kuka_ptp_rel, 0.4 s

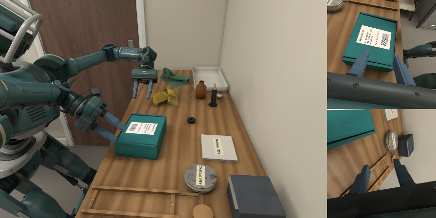R joints 137 35 -120 137 -117 76 22, 439 -134 157, 79 -8 -61, 60 -6 79, 50. L joints 98 55 -89 95 -42 69 -62, 469 136 152, -7 -77 -64, -99 10 -2, 51. Torso joints 302. Base. Camera 635 -630 539, -8 86 -50, 100 8 -2

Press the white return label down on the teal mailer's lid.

R: PTP_REL {A1 3.12, A2 7.06, A3 -1.31, A4 1.50, A5 1.06, A6 -1.14, A7 -6.50}
R: GRIP(90.3)
L: PTP_REL {A1 2.10, A2 0.85, A3 -0.90, A4 -3.11, A5 1.99, A6 3.40, A7 -2.12}
L: GRIP(90.4)
